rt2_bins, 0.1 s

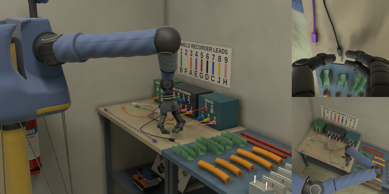R 599 -461 43, -3 -20 -98, 100 -1 -2, 23, tips 0 -24 159, 15 22 160, -15 22 160. Base. Camera -503 -1916 739, 52 81 -26, 84 -55 -2

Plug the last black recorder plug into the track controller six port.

0 127 128 127 128 127 131 216 128 128 128 128 128 128 128 128 128 128 128 128
